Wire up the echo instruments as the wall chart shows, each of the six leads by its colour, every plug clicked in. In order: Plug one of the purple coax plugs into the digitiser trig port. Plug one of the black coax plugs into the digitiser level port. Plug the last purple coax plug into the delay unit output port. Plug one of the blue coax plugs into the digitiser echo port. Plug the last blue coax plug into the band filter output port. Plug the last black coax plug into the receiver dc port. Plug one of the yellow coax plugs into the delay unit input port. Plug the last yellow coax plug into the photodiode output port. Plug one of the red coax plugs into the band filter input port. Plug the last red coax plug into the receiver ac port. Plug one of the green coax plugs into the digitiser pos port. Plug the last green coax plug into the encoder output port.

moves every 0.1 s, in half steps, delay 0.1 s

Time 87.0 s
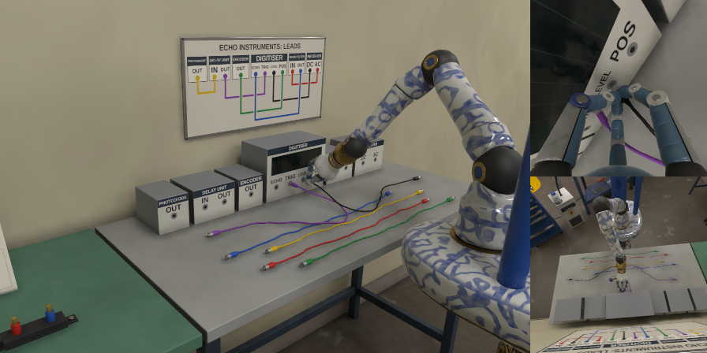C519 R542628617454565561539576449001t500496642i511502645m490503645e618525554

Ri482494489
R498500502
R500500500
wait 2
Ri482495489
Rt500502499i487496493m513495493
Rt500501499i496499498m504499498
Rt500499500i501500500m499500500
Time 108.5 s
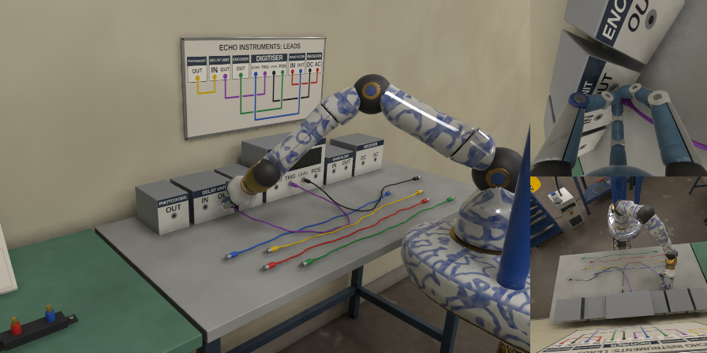C519 R476629564456560566534580450004t500495641i512502644m489504644e566539522

Rt500497500i502502500m498501500
R500500500t500497500i503502500m497502500
Ri502501500
hold
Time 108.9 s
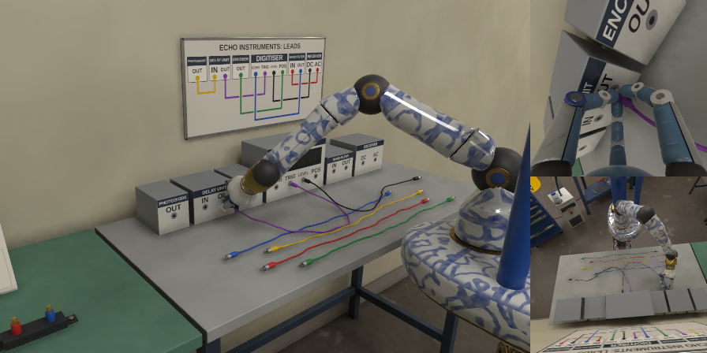C519 R476629564456560566533580450011t500491641i515504644m486505644e566539522

R504504498502492502500t500494503i501503501m498502501
R506508494504486504500t500492504i502505502m498503502
R508508494504486504500t500492504m498503502e504490498
R506508496502490502500t500495503m498503502
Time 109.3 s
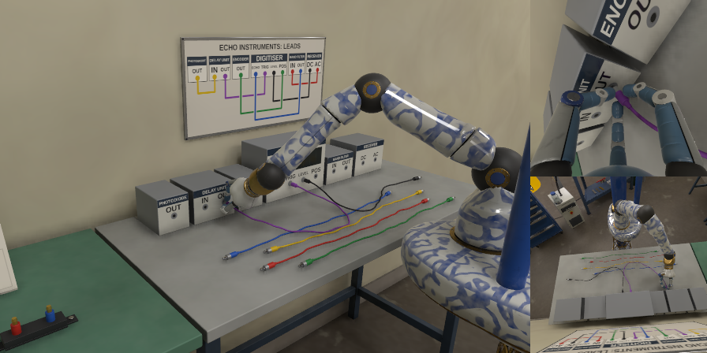C519 R477630563450558564535582454019t500484645i517508645m484508645e567538522

R504504496502494500500t500497502i501502501
Rt500498501
R500500500
Rt500502500i498500500m502499500
Rt500504500i496498500m504498500
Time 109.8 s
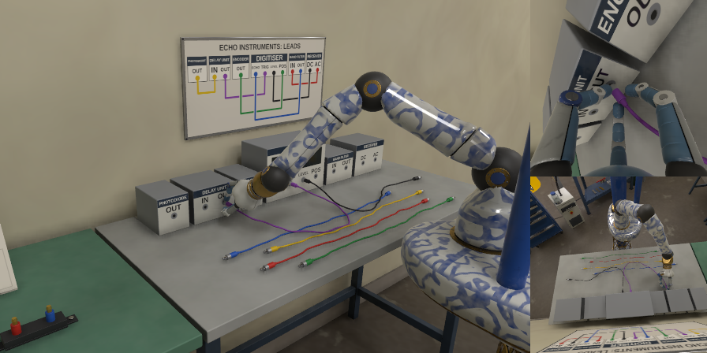C519 R477631563448557563537582456023t500481646i517510646m483510647e567537522

Rt500501500i499500500m501500500
Rt500504498i495497498m505497497
Ri495497497m505497497
Rt500506497i494497497m506496497
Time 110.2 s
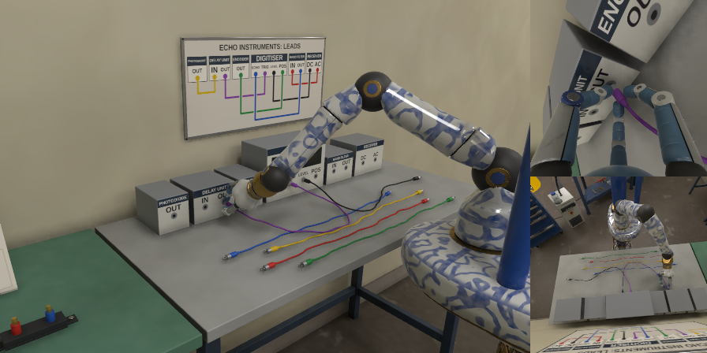C519 R477631563448557564537582456015t500483646i513508645m487507645e567537522

hold
R500496498t500506498i495497498m505498498
R500492498t500507498i494496497m506497498
Ri493495497m507496497
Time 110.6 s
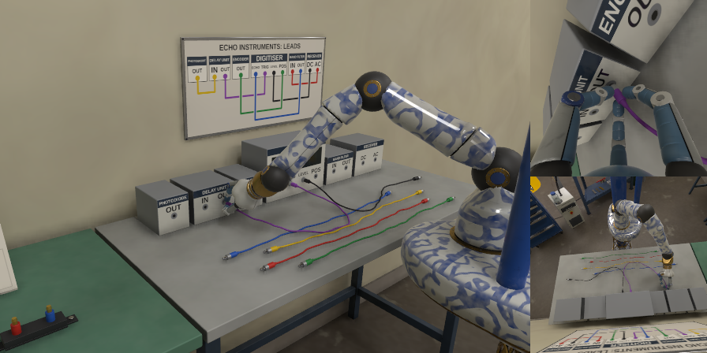C519 R477630563448557564537582456013t500485645i513507645m489507645e568537522

R502496500t500506497i491495495m508495496
Rt500507497i490494495m509495495
Rt500508496i489494494m510495494
Rt500508496i488493493m511495493
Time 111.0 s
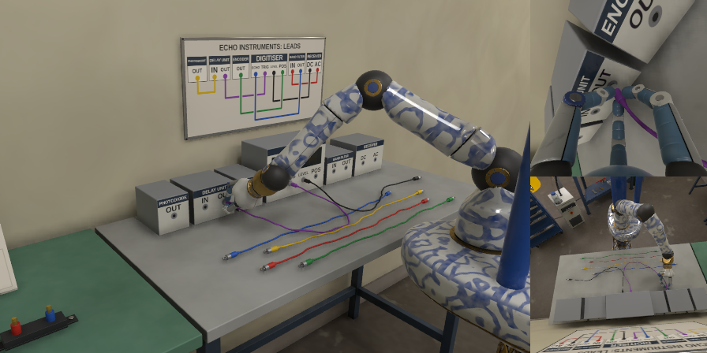C519 R477630563448557563537582456011t500486645i512507645m489506645e568537522

Rt500509496i487493493m512494493
R500500500
R496500504
R494500508i487493492
